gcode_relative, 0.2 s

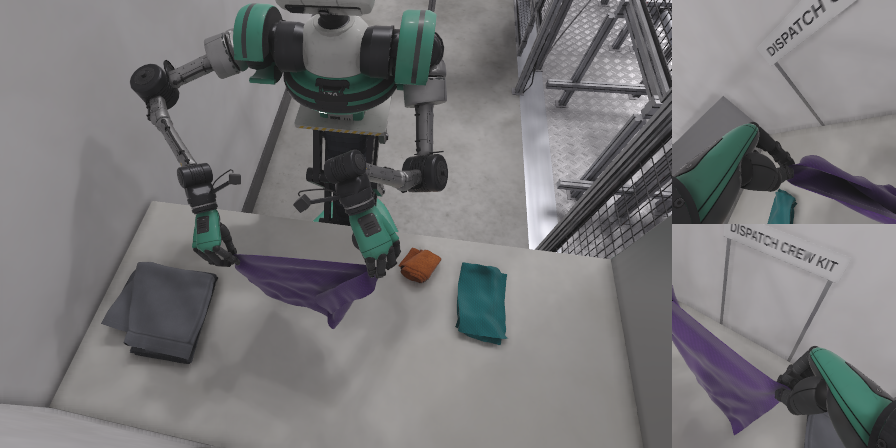R 542 -168 1118, 18 34 -92, 96 13 23, 0, tips 15 43 124, 22 53 126, 3 48 126, -12 47 122, -28 49 110. L 555 180 1222, 19 14 -97, -79 -57 -24, 0, tips 14 -40 125, 22 -51 126, 9 -53 128, -13 -48 121, -28 -49 109. Base. Camera 855 219 1950, -47 -16 -87, -20 98 -8

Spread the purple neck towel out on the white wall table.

T1 G91 G1 X4.7 Y-18.2 Z4.4 A-5.9 B-1.3 C-0.3 S0.0
T2 G91 G1 X0.0 Y-4.2 Z-28.9 A-0.8 B1.0 C4.2 S0.0
